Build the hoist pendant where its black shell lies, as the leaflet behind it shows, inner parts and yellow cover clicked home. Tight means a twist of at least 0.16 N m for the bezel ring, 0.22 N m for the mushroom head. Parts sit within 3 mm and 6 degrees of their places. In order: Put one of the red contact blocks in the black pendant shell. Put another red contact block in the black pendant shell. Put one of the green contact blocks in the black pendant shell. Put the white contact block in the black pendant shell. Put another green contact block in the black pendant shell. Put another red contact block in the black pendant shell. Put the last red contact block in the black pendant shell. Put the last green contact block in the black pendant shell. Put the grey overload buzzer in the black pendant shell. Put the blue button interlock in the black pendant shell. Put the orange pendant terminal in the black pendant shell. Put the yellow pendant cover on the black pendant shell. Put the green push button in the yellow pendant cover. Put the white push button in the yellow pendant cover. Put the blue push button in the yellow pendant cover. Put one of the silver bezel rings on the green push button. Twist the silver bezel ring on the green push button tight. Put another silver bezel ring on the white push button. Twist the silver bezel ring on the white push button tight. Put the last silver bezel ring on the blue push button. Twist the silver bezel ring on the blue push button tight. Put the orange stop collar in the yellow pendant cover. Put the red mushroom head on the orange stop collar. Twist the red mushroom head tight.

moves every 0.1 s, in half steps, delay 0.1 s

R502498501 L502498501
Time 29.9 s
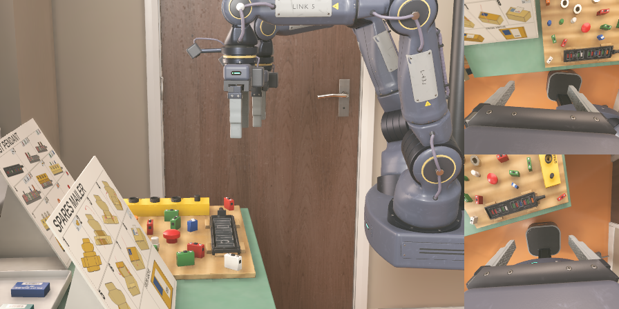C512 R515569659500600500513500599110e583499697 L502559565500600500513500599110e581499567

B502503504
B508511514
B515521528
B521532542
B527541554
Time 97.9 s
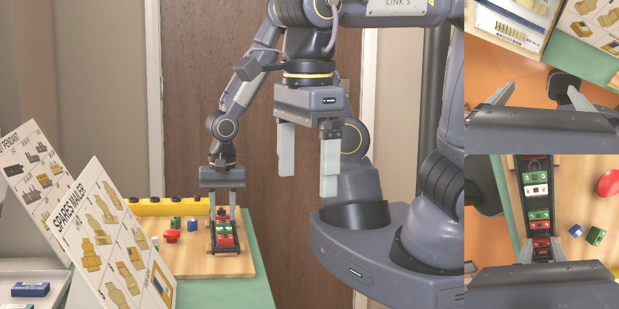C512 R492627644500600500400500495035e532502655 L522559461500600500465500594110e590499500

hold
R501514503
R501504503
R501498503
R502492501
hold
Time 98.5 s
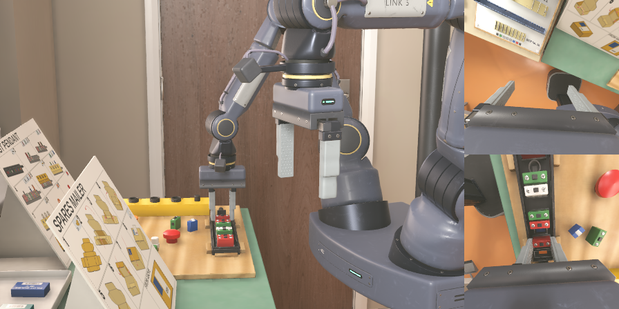C512 R492627644500600500400500495035e532502655 L522559461500600500465500593110e590500500

hold
R501500503
R501506503
hold
hold
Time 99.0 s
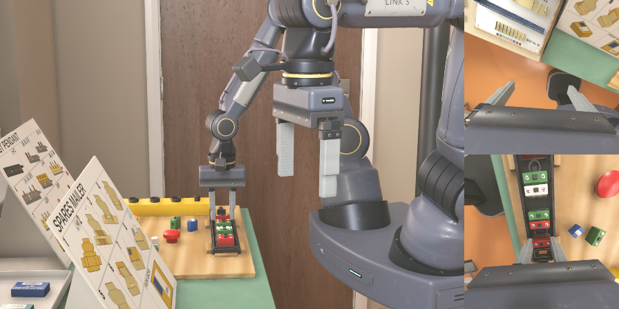C512 R492626644500600500400500494035e532502655 L522559461500600500465500594110e591499500

hold
R502500501
hold
hold
hold
R502500501500500500510
R502500501500500500508
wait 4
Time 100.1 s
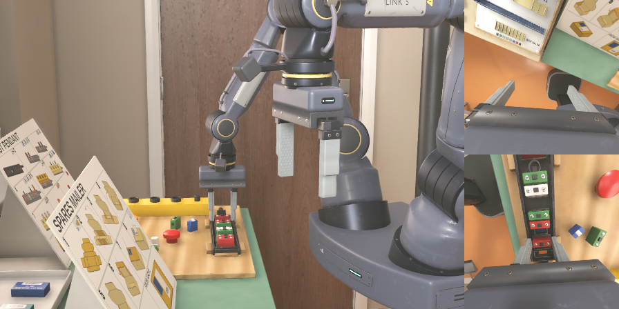C512 R492627644500600500400500494043e532502655 L522559461500600500465500594110e590500500

R502494501
R499484502
R497474501500506500500
R492462499500518500500
R484462498500532500503
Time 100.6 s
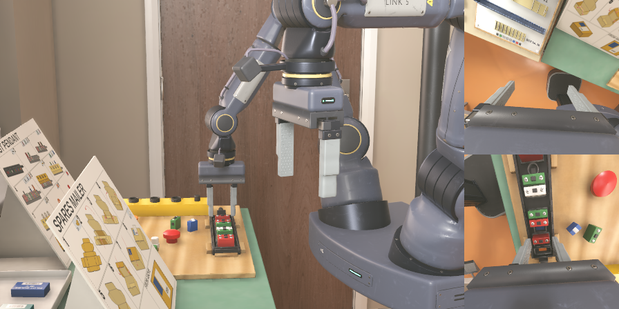C512 R492624644500600500400500496043e535501656 L522559461500600500465500594110e591499500

R473476499500552500500
R464490500500570500500
R458498500500584500500
R451498500500594500500
R449498499500598500500
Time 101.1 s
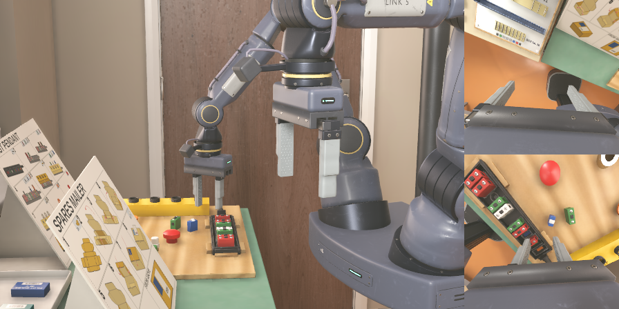C512 R482619643500600500416500554046e534500654 L522559461500600500465500594110e590500500

R450500497500598500500
R450500497499598502500
R451500500500596500500
R456498499500588500500
R460500499500576500500
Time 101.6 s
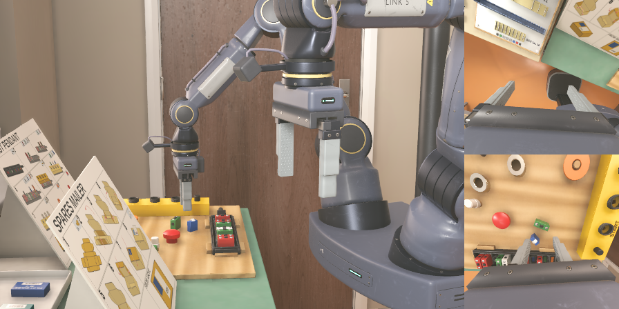C512 R468619643500600500490500599046e524503649 L522559461500600500465500594110e591499500

R472504501499558502500
R481508500499540502500
R491512501500520500500
R498514499500506500500
hold
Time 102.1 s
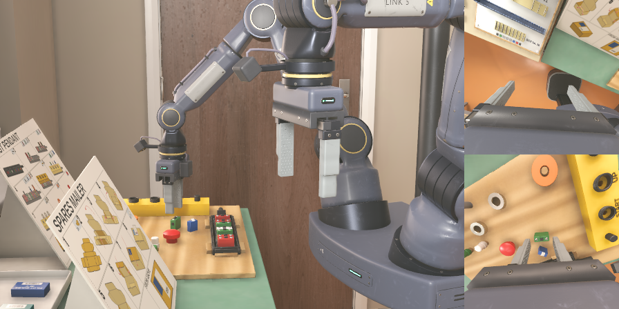C512 R462621643500600500529500596046e518506645 L522559461500600500465500594110e591499500

hold
hold
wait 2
R502506501
R502516501
R504520501
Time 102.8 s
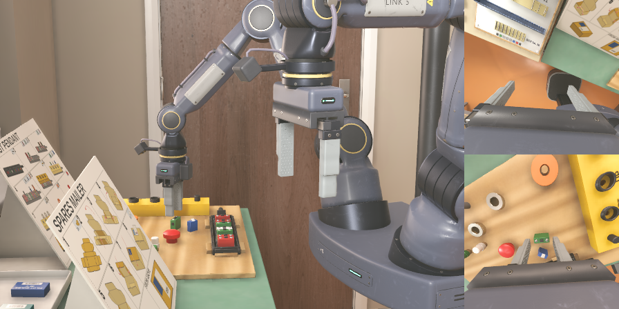C512 R462622643500600500529500596046e517507645 L522559461500600500465500594110e591499500

R504520501
R503518499
R503514499
R500508500
R500502500500500500460
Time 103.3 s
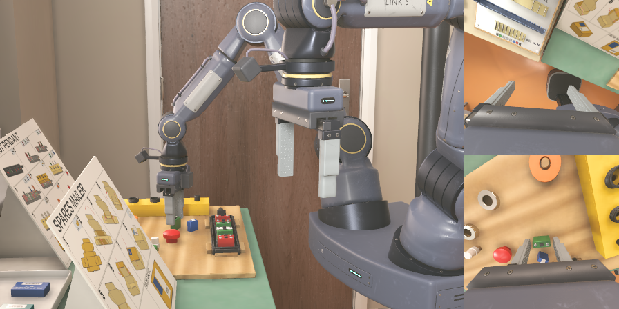C512 R463627642500600500528500596046e514509644 L522559461500600500465500594110e591499500

R502500501500500500460
R502500501500500500460
R502498501500500500460
R502498501500500500490
R502498501499500502490
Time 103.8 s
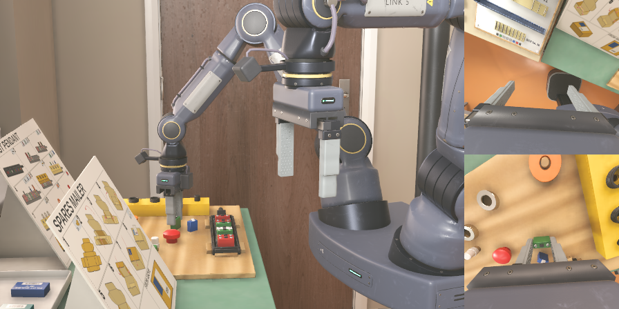C512 R463628642500600500528500596035e513509644 L522559461500600500465500594110e591499500

R502498501499500502490
R504488501500502500500
R508476503500508500500
R518458504500520500500
R531446507500536500500
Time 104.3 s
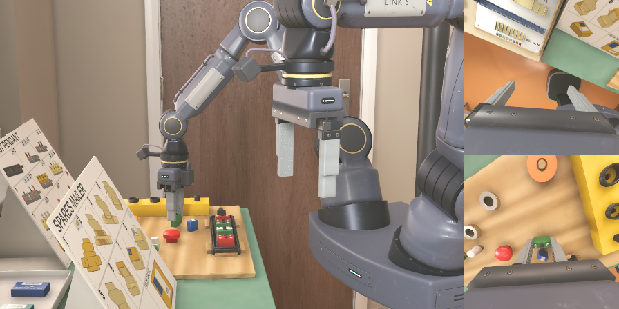C512 R464624643499600500533501595035e515508644 L522559461500600500465500594110e591499500

R546448508500554500500
R559462513501570498500
R569480516501580498500
R573494515500586500500
R571498515500586500500
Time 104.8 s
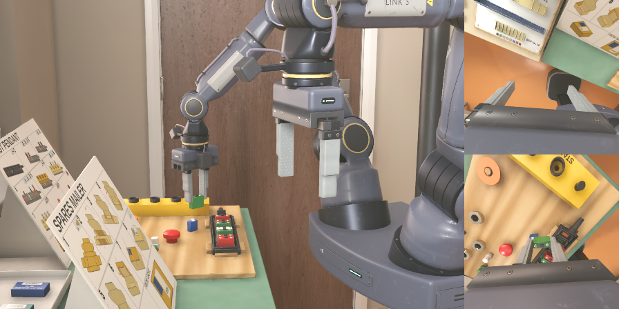C512 R478615646500600500580500560035e531500646 L522559461500600500465500594110e591499500

R564500512500576500500
R550504509500558500500
R537512509498544499500
R520524505500526500500
R509532503
